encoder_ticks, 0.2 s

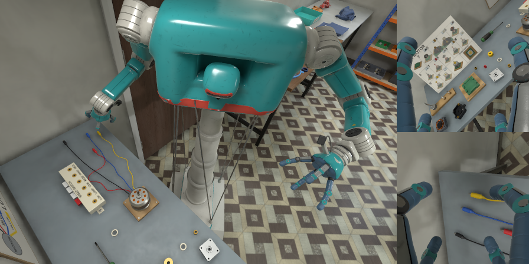R joints -46 12 17 121 -5 -92 -25, -17 -531 139, -35 -40 -85, 92 2 -39, 90, tips 0 -54 123, 49 0 123, 0 49 123, -49 0 123. L joints -17 52 -1 131 -89 40 -125, 348 256 378, 54 -75 -37, -77 -63 15, 126, tips 0 73 123, 73 0 123, 0 -73 123, -73 0 123. Torso joints 679. Base. Camera 650 -57 896, -66 1 -76, -9 99 8
1522,2187,2237,3420,1995,997,1763,90,0,-54,123,49,0,123,0,49,123,-49,0,123,1849,2645,2040,3539,1036,2507,631,126,0,73,123,73,0,123,0,-73,123,-73,0,123,679,0,0,2048

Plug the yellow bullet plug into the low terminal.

1532,2189,2236,3401,1993,1007,1765,73,0,-46,123,38,0,123,0,38,123,-38,0,123,1850,2644,2040,3539,1036,2507,631,126,0,73,123,73,0,123,0,-73,123,-73,0,123,679,0,0,2048
